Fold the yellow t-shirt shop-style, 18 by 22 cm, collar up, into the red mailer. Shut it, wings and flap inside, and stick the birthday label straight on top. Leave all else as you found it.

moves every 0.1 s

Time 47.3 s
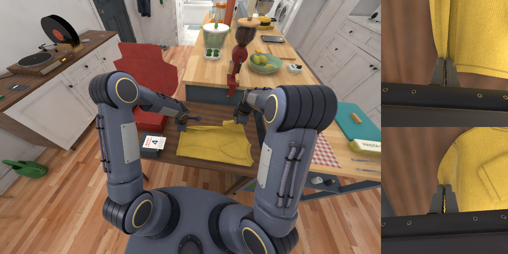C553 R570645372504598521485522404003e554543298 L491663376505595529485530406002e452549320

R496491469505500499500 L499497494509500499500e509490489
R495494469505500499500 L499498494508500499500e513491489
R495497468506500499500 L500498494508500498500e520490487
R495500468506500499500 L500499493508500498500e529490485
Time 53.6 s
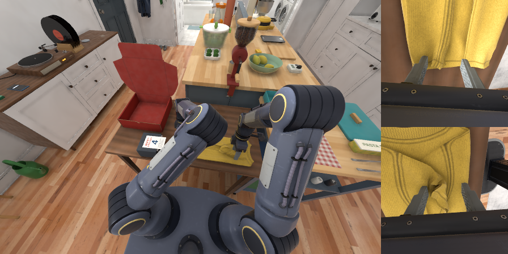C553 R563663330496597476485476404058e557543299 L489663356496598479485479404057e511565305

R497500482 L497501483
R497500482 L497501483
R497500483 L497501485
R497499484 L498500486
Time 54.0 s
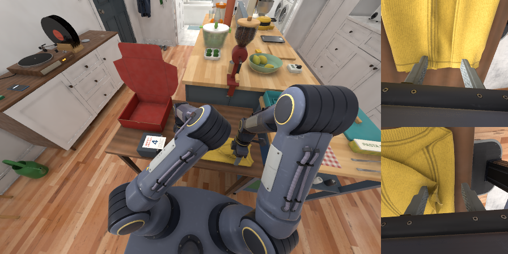C553 R562664323496597477485476404058e557541295 L488664350496598479485479403057e511562301

R497498484 L497498487
R497496485 L497496487
R498492489503500499500 L498492489503500499500
R499486494507500499500 L499488492506500499500
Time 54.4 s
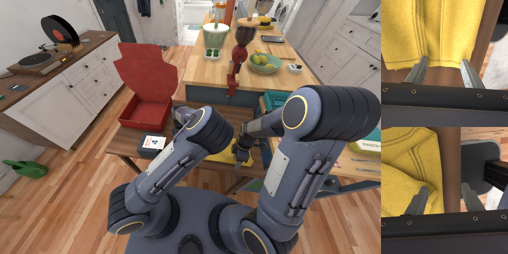C553 R561661318497598480485479403058e557538290 L487662345497598482484482403057e511559297

R499481498510500498500 L499482494508500499500
R500477502511500498500 L499478496509500499500
R500475507511500498500 L499477498510500498500
R501476509511500498500 L500479499510500498500
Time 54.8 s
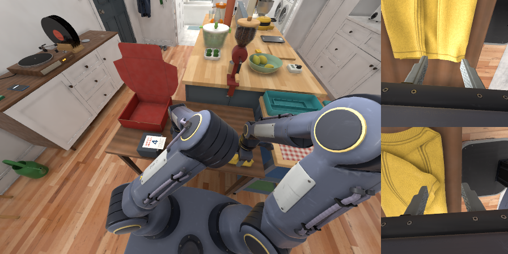C553 R561652320499600496485496401058e560531276 L487653344500600496484496401057e509551286

R501484506507500499500 L499486500506500499500
hold
L499500500500500500500
hold
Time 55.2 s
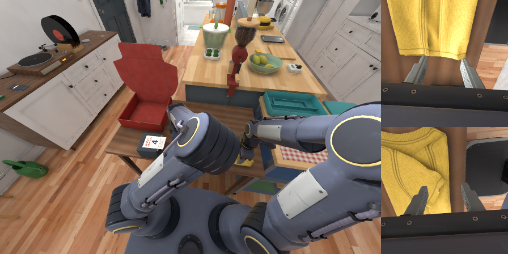C553 R562649321500600500485500401058e561530271 L487651344500600499484499401057e508549282

R499499499 L500500499500500500503
R502499503 L503500500
R507500508500500500505 L505502502500500500506
R511502512 L508504504
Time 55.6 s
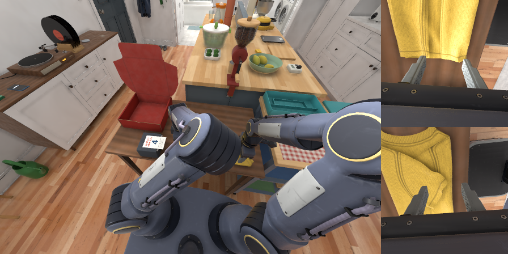C553 R564649323500600500484500401058e561530272 L489651345500600499484499401063e509550283

R514504516500500500510 L510505505501500500506
R516506518 L512507505
R517508519501500500512 L514510506500500500506
R516511518 L513512506
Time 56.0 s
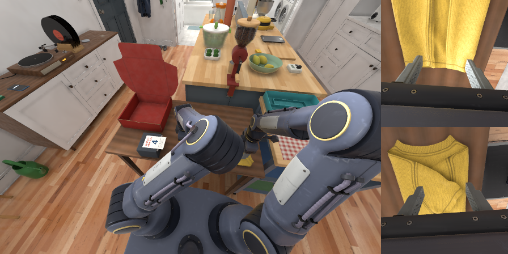C553 R571652331500600500485500401073e562533280 L494655347500600500484499401075e512553284

R514512516500500499506 L510512504500500500506
R511513513 L507512503
R507514509500500500503 L504513501
R505516505 L501514500
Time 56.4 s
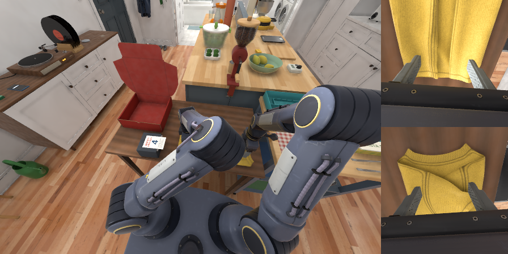C553 R575659336500600499484499401082e563538289 L497661349500600500484500401081e514557287

R502517502 L500515500
R500517500 L499514500
R500515499501500500500 L499512499
R499513499 L499509498
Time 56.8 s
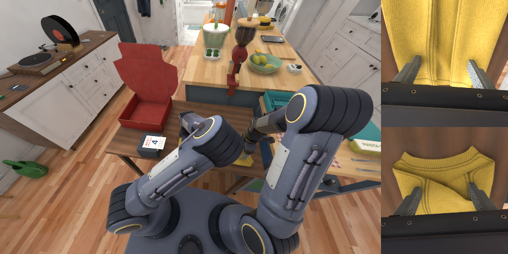C553 R576666337500600500485500401082e563541295 L497667349500600500484500401081e515559290

R499509499 L499506499
R499504499
R499501499500500500510 L500501500500500499510
hold
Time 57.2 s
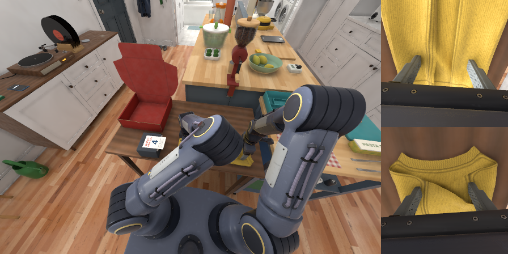C553 R576668337500600500484500401082e563543297 L497668349500600500484500401081e515560291

L499500499500500500500
L499500499
hold
hold
R500500500500500500509 L500500499500500500510
